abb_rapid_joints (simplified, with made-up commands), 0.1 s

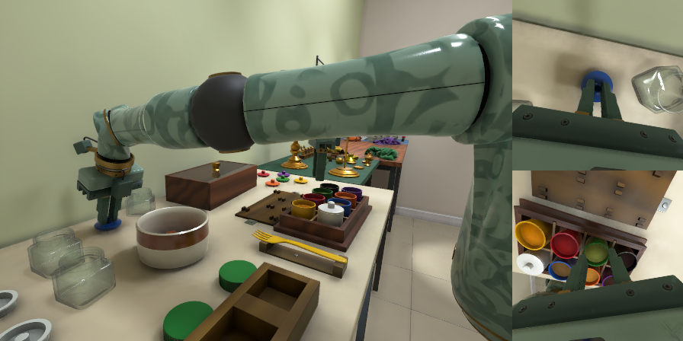R joints 112 10 -102 93 130 -95 66, 465 6 105, 0 0 -100, 69 -73 -1, 34. L joints 91 34 -84 32 102 -75 34, 711 445 28, 33 8 -94, 23 -97 0, 12. Torso joints 274. Base. Camera 104 594 265, 69 -69 -22, -70 -71 3
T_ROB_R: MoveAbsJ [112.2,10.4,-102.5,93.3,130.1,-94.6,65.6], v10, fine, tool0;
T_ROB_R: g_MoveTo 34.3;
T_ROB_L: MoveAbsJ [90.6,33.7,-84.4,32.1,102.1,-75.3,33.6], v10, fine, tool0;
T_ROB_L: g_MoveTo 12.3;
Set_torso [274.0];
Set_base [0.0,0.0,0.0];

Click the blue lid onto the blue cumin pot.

T_ROB_R: MoveAbsJ [111.0,14.9,-103.8,89.1,129.5,-95.3,63.5], v300, fine, tool0;
T_ROB_L: MoveAbsJ [94.0,36.8,-85.3,38.8,103.2,-79.8,38.6], v300, fine, tool0;
T_ROB_L: g_MoveTo 0.0;
Set_base [0.0,-0.1,0.0];
